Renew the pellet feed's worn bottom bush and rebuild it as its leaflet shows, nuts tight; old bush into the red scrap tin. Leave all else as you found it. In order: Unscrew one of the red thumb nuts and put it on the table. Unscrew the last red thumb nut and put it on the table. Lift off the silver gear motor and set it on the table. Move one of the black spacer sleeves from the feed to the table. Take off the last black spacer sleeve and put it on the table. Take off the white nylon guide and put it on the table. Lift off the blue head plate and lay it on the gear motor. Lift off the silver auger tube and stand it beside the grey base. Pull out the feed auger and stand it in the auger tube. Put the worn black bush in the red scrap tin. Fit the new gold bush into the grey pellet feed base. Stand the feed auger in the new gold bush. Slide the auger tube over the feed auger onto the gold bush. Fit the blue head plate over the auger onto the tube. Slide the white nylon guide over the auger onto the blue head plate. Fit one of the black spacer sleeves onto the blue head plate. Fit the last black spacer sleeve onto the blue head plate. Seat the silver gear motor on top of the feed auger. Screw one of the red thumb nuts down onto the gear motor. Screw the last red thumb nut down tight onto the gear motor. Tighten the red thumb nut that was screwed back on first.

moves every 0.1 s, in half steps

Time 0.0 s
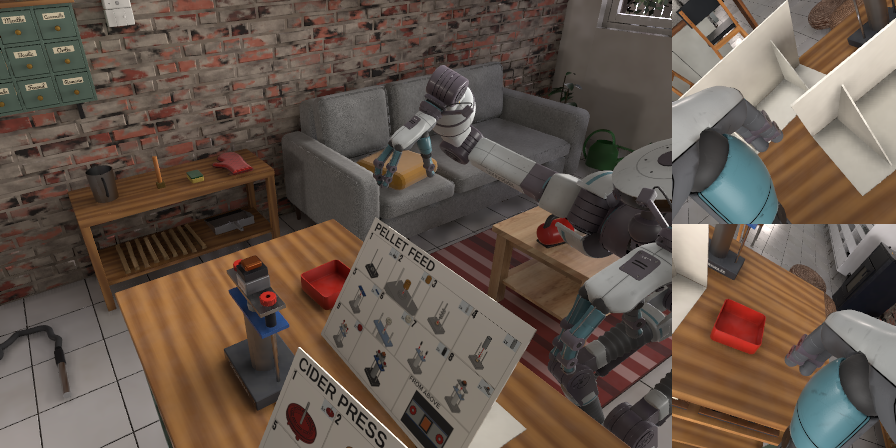C530 R543641552500600500407500463119t521486652i530630654m506630655e603656646 L595635389499600500593500536119t521514652i530370654m506370654e696644340

hold
R500496500 L500498500
R501490502e495498497 L502490499e492502500
R502482501e495494495 L502480501e485500500
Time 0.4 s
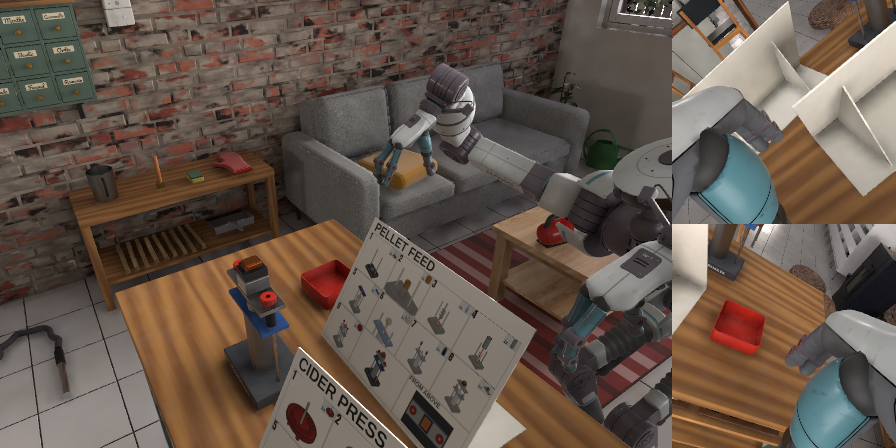C530 R544639552500600500407500463119t521486652i530630654m506630655e602655646 L595633389499600500593501536119t521514652i530370654m506370654e695644340

R502474501e495486495 L502474501e486492502
R502466499e496476495 L502468501e488484503
R502460499e498468494 L500460500e489474505
R502452499e496466493 L501452502e485472506
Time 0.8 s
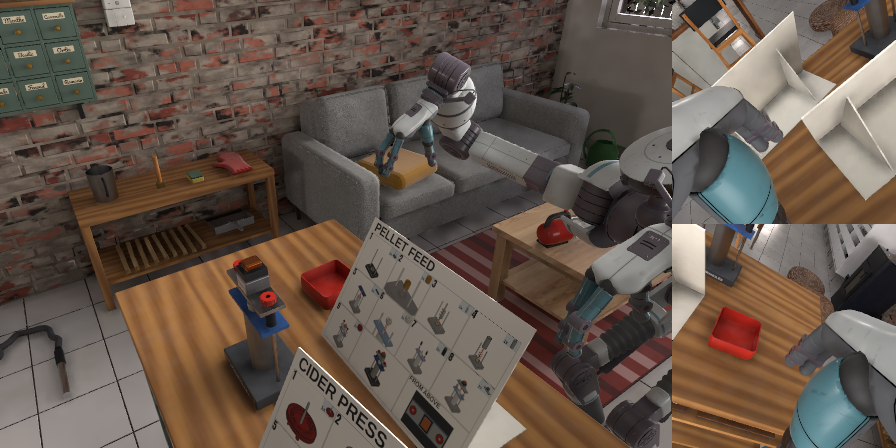C530 R544632552500600499407500463119t521486652i530630654m506630655e601651644 L595626389499600500593501536119t521514652i530370654m506370654e693641341

R501446502e493464490 L501446502e485470506
R500450500501500502500e496462493 L500450500498500501500e491466507
R500454500e501462496 L500454500e497464505
R500454500500500500500e501460496 L502454499e495462505
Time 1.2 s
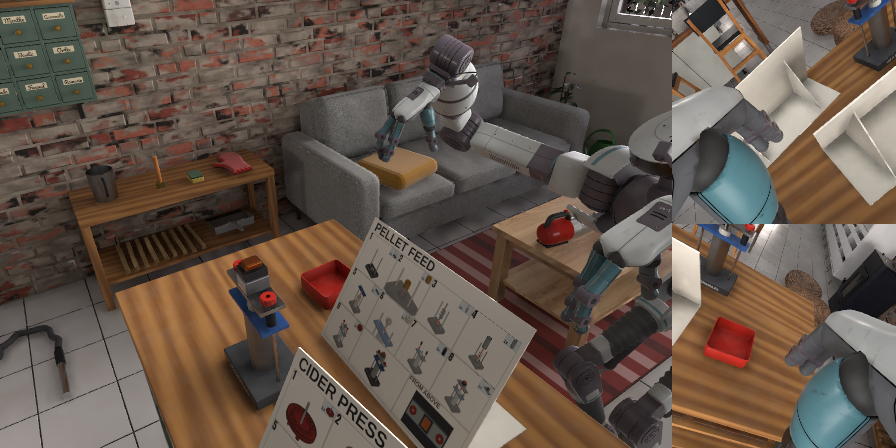C530 R544621552500600500407500463119t521486652i530630654m506630655e601643643 L596615389499600500593501536119t521514652i530370654m506370654e690634342

R500454500e501458498 L500454500e497462505
R500454500e501458496 L498454501e495460505
R500454500e501458496 L498456501e497460505
R499454498e501458498 L500454500e497460505
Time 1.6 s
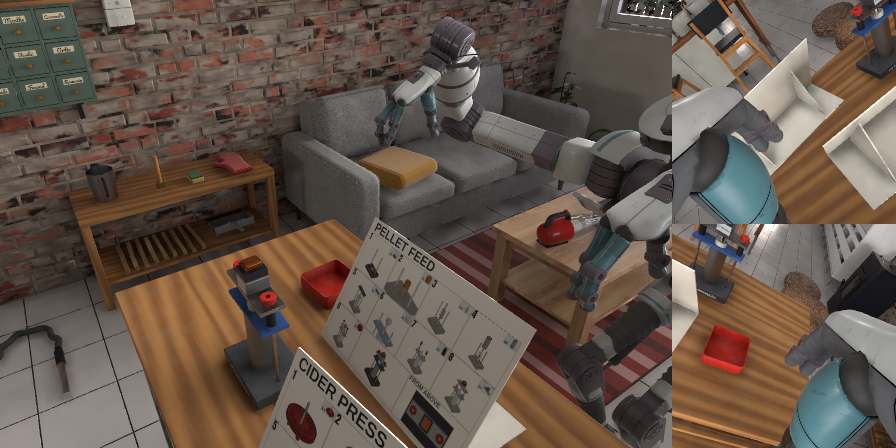C530 R544611552500600499407500463119t521486652i530630654m506630655e601634642 L596605389499600500593501536119t521514652i530370654m506370654e690625344

R499456498e501458498 L500454500e499462504
R500454500e501458498 L500452500e497462505
R500452500e501458496 L500454500e497462505
R498452501e501458496 L500454500e497462505
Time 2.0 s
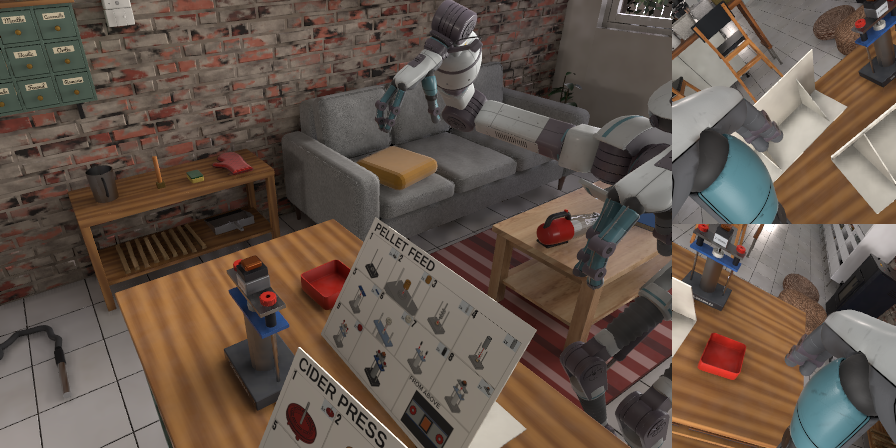C530 R544601552500600499407500463119t521486652i530630654m506630655e601625641 L596595389499600500593501536119t521514652i530370654m506370654e689617345

R498456501e501460496 L498456501e495462505
R500456500e499462496 L498454501e495462505
R500454500e499460496 L500454500e495462505
R500452500e501458496 L500452500e495460505
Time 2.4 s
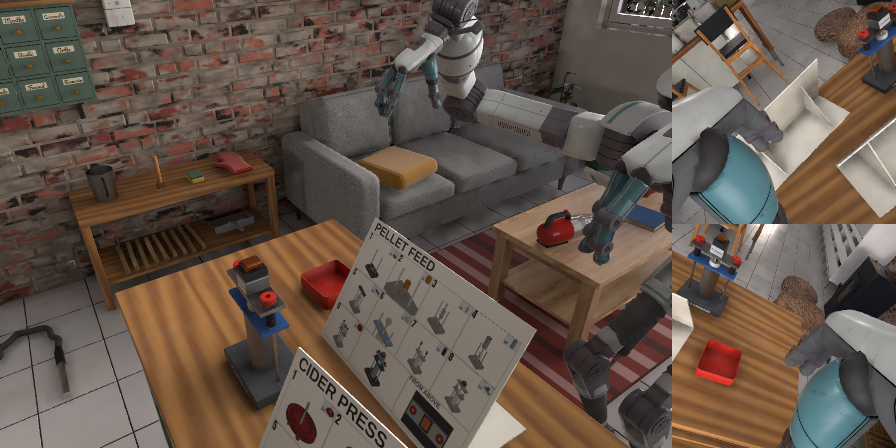C530 R544592552500600499407500463119t521486652i530630654m506630655e601616640 L596586389499600500593501536119t521514652i530370654m506370654e688609346

R500456500e501460498 L500456500e497462505
R500458500e501464496 L500460500e497466503
R500458500e501462496 L500458500e497464503
R500452500e501458496 L500452500e495460505
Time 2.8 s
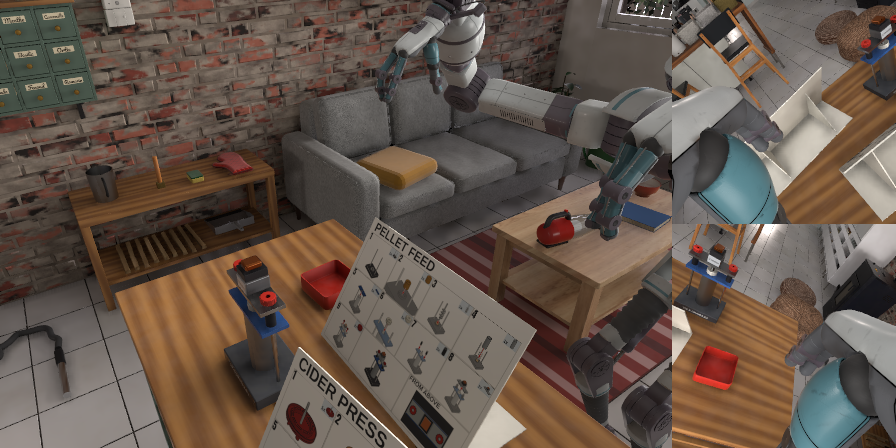C530 R544583552500600500407500463119t521486652i530630654m506630655e601608639 L595576389499600500593501536119t521514652i530370654m506370654e687601347

R500454500e501458496 L500454500e497460505
R500454500e501458496 L500454500e497462505
R500456500e501460498 L500456500e497464505
R500460500e501462498 L500458500e497466505
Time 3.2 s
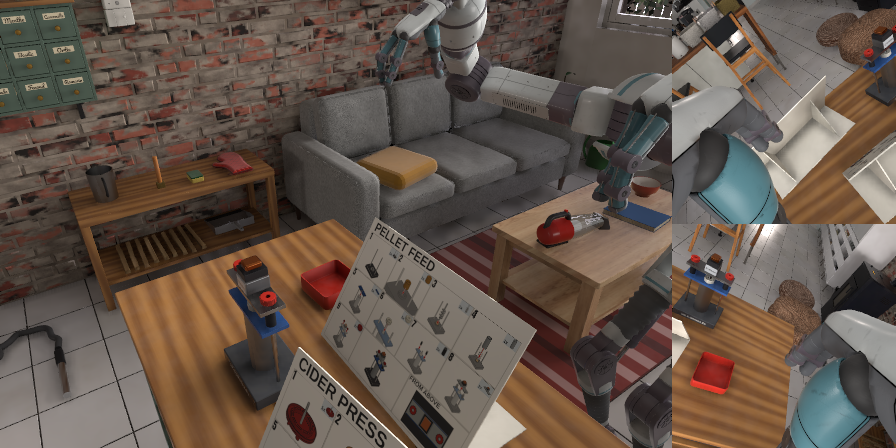C530 R544573552500600500407500463119t521486652i530630654m506630655e601599638 L596567389499600500593501536119t521514652i530370654m506370654e686593348

R500466500e504470499 L500466500e499470502
R500464500e504464499 L500464500e499470504
R500458500e504460499 L500458500e498466507
R500456500e506458498 L500458500e498464507
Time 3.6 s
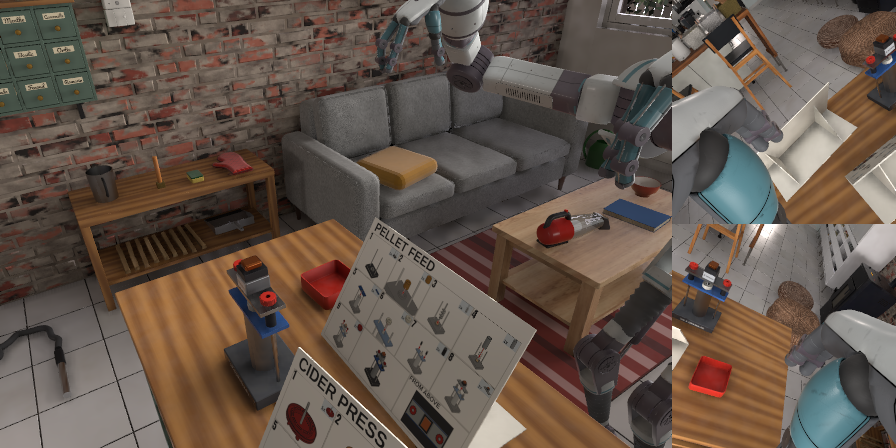C530 R544565552500600500407500463119t521486652i530630654m506630655e601591637 L596559389499600500593501536119t521514652i530370654m506370654e686586350

R499460498e509458502 L500462500e504464505
R499472498e512462505 L498472499e505470505
R498482499e507474502 L498482499e500482506
R498488499e502486499 L496490499e495496505
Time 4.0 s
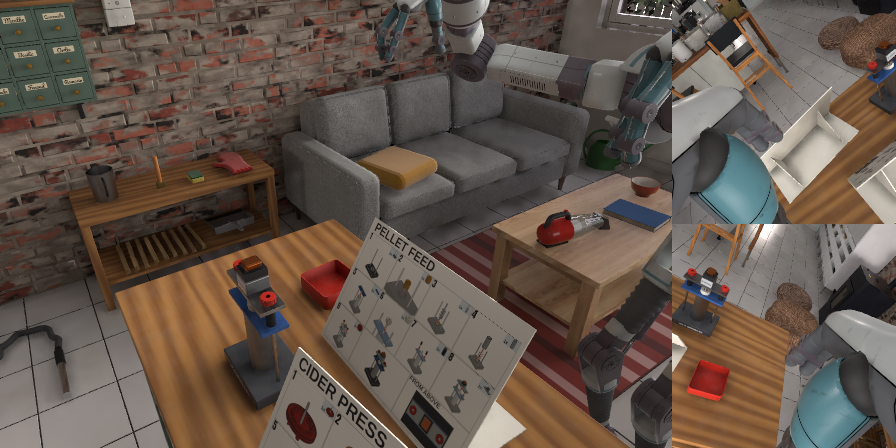C530 R544560552500600500407500463119t521486652i530630654m506630655e603584638 L595554389499600500593501536119t521514652i530370654m506370654e686580351

R498498499e497498497 Le491506505
R498500499 L498500499502500499500
R498500501500500500500
L502496501500500500500
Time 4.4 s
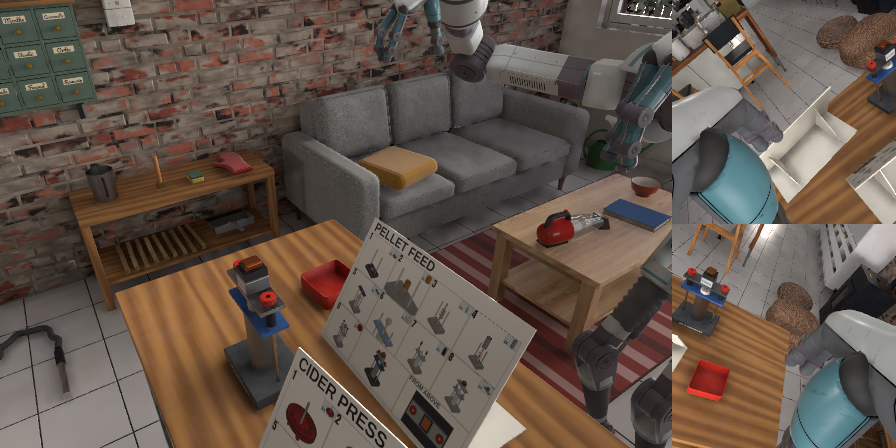C530 R543560552500600500407500463119t521486652i530630654m506630655e603584637 L595554389500600501593500536119t521514652i530370654m506370654e685581351

R502496501 L502494501
hold
B502498500
B507495502
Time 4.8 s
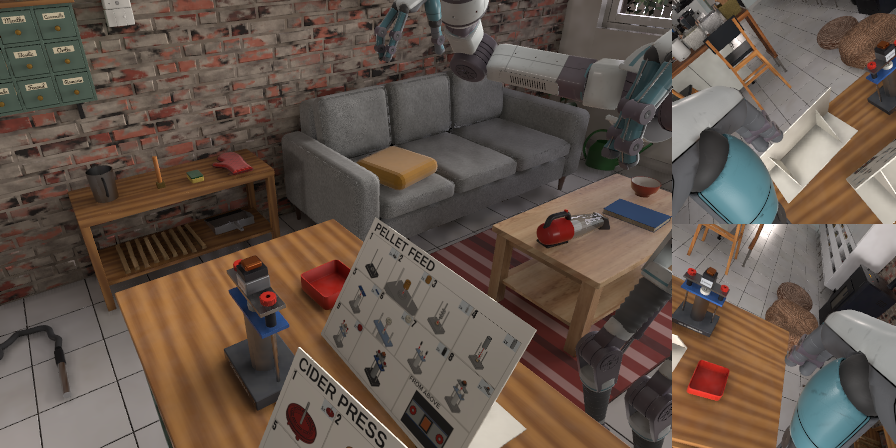C530 R543560552500600500407500463119t521486652i530630654m506630655e603584637 L595554389499600500593501536119t521514652i530370654m506370654e685581352

R498500501 B514490503
B520485504
R490504503499500498500 B526480505
B531476507
